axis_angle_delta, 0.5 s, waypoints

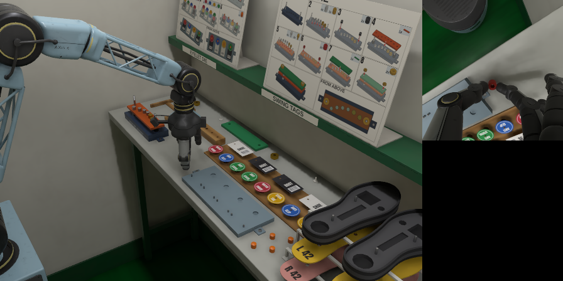R 668 -29 36, 0 0 -100, 62 78 0, 15, tips 0 -21 176, 30 111 168, 0 17 178, -30 111 168. Base. Camera 68 -1015 783, 50 70 -51, 81 -58 -1

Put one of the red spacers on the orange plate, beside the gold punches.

position: 0.8 8.0 5.0; rotation: 0.00 -0.01 -1.00 11.9; gripper: 0.0; thumb: 0.0 0.4 -0.1; index: 0.0 -0.1 0.1; middle: 0.0 -0.6 -0.2; ring: 0.0 0.0 0.0
base: 0.0 0.0 0.0
